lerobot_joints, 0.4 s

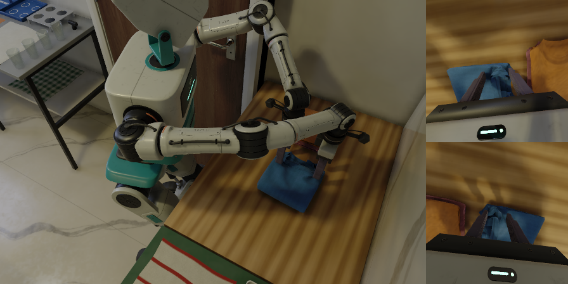R joints 100 0 -117 43 -63 80 57, 599 -50 56, 0 0 -100, -31 -95 0, 54. L joints 112 4 -121 82 119 -67 46, 473 1 55, -1 0 -100, 33 94 0, 68. Torso joints 293. Base. Camera 364 -786 1013, -12 63 -77, 98 18 -1
{"right_j1.pos": 99.6, "right_j2.pos": -0.2, "right_j3.pos": -116.7, "right_j4.pos": 43.2, "right_j5.pos": -63.4, "right_j6.pos": 79.6, "right_j7.pos": 56.7, "right_grip.pos": 42, "left_j1.pos": 112.1, "left_j2.pos": 4.1, "left_j3.pos": -121.3, "left_j4.pos": 81.5, "left_j5.pos": 118.8, "left_j6.pos": -66.8, "left_j7.pos": 45.7, "left_grip.pos": 53, "t1.pos": 292.7, "forward.pos": 0.0, "left.pos": 0.0, "turn_left.pos": 0.0}

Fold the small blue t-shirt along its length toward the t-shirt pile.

{"right_j1.pos": 97.8, "right_j2.pos": -0.3, "right_j3.pos": -117.2, "right_j4.pos": 43.1, "right_j5.pos": -64.2, "right_j6.pos": 77.8, "right_j7.pos": 56.7, "right_grip.pos": 42, "left_j1.pos": 110.8, "left_j2.pos": 3.2, "left_j3.pos": -123.2, "left_j4.pos": 81.7, "left_j5.pos": 118.3, "left_j6.pos": -64.1, "left_j7.pos": 46.2, "left_grip.pos": 53, "t1.pos": 292.9, "forward.pos": 0.0, "left.pos": 0.0, "turn_left.pos": 0.0}
